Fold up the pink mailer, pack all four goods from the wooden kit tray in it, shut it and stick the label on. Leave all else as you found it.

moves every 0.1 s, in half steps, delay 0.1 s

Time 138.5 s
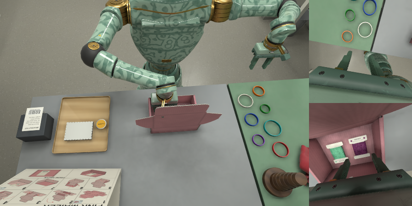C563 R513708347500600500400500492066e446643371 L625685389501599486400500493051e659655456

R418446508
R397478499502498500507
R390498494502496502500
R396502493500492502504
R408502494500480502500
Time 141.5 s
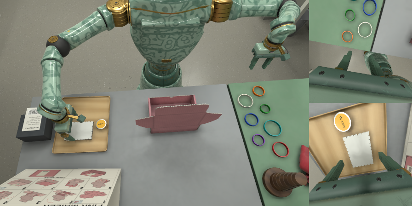C563 R413713324500600500506500400105e401660396 L625685389501599486400500493051e659655456

hold
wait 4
R502498500
hold
hold
hold
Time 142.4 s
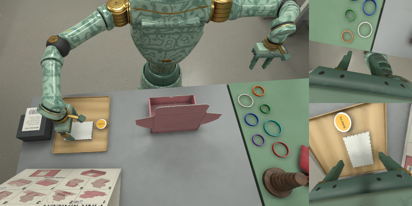C563 R413713324500600500506500400105e401660396 L625685389501599486400500493051e659655456

R504524501500502500500
R510550501500504500500
R508560501e502518500
R504552501e502514500
R500540502
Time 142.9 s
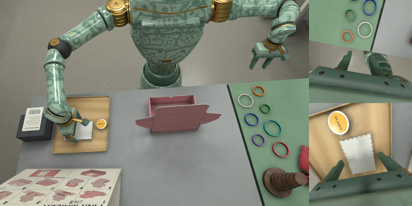C563 R414723324500600500504500400105e401663396 L625685389501599486400500493051e659655456

R500530502
R500516500
hold
hold
R500498502500500500466
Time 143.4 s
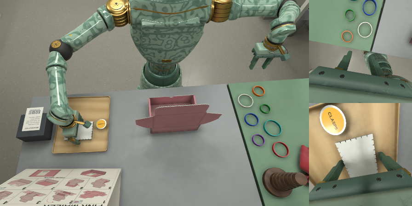C563 R414728324501600500504500400105e402665395 L625685389501599486400500493051e659655456

hold
hold
hold
R500494500
R500468500
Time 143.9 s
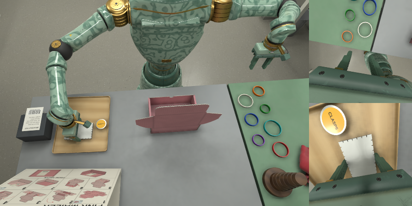C563 R414727324501600500504500400076e401665395 L625685389501599486400500493051e659655456

R502438500500502500500
R502418502500512500500
R503416504500522500500
R513424506500532500500
R529434512500536500500
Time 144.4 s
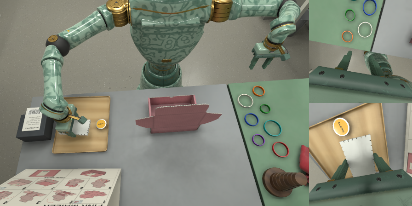C563 R415709325500600500490500401073e400657396 L625685389501599486400500493051e659655456

R546454520502538500500
R559472526502538500500
R569488527502538498500
R573494528500538498500
R573496530500538498500
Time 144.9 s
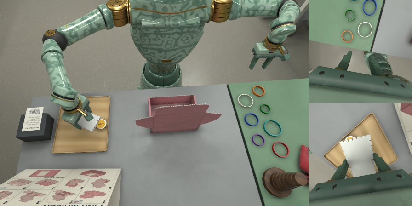C563 R430702331500600499456500410072e400653397 L625685389501599486400500493051e659655456

R573496530500538498500e507480493
R571496529502538498500
R573496530502538498500
R571496529502538500500
R571496529500538500500
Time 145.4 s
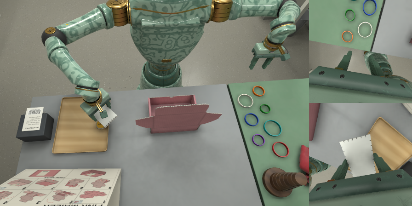C563 R449701339500600500428499430073e402648395 L625685389501599486400500493051e659654456

R571496527500538498500
R573496526502538498500
R574498522502538498500
R574498518500538498500
R575500514500538500500
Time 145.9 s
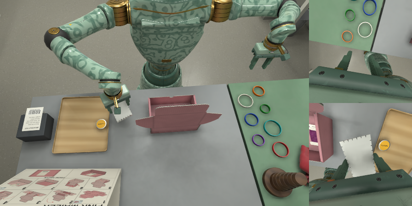C563 R466700344500600500410500456072e407644390 L625685389501599486400500493051e659654456

R575500510500538500500
R578500506500538498500
R578500506500536498500
R588500507500526498500
R598500508500514498500
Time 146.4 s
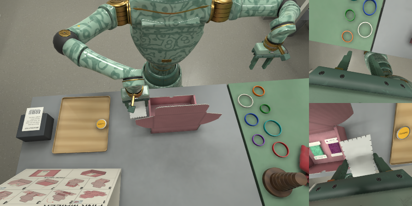C563 R488701347500600500401500490072e424638380 L625685389501599486400500493051e659654456

R606502508
R610502508500500500500
R610502508
R606502510
R588502507
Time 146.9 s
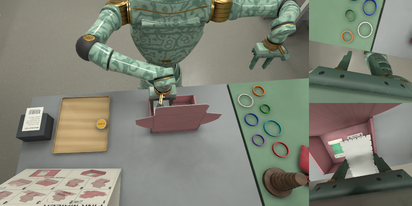C563 R516702349499600500400499492073e448636372 L625685389501599486400500493051e659654456

R566500506
R536500503
hold
hold
hold
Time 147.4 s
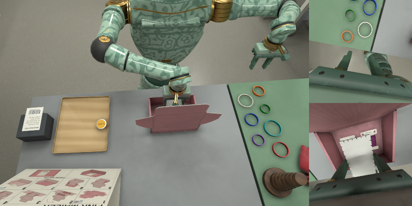C563 R525702350500600500400500492072e456636371 L625685389501599486400500493051e659654456

hold
R501512474
R502528450
R501552458
R500570482
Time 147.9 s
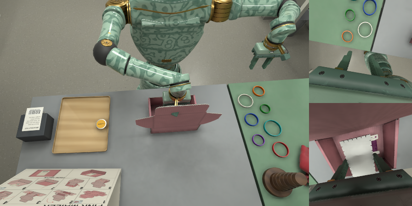C563 R526706344500600500400500492072e458639370 L625685389501599486400500493051e659654456

R498574498
R498568500
R500554500
R500538500
R500518502
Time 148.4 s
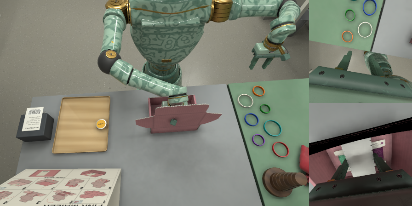C563 R526723342500600500400500491072e460651369 L625685389501599486400500493051e659655456

R500506502500500500531
hold
hold
hold
R500494502
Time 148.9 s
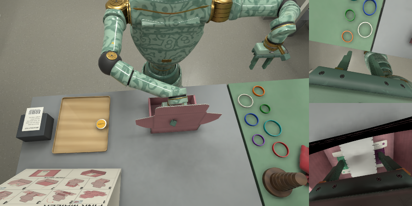C563 R526724343500600500400500491103e460652369 L625685389501599486400500493051e659654456

R499468510
R498438518
R497412524
R490402527
R465412524
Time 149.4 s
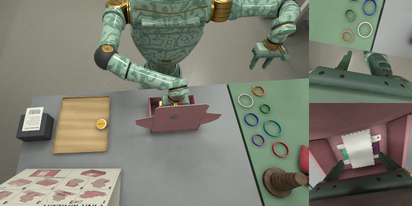C563 R525711346500600499400500492103e458644369 L625685389501599486400500493051e659654456

R435432516500500500494
R408462506
R395486499502498500495
R402500495502488500500
R414502495502478500496
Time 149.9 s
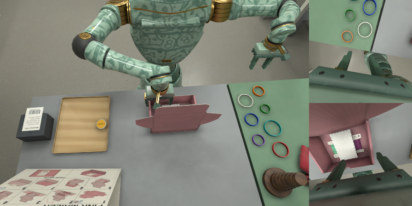C563 R503699348501600499401500488092e436636375 L625685389501599486400500493051e659655456

R424502496500468502500
R428502497500464502495
R430500495500464502500
R430500495500462502496
R430502497500462502500
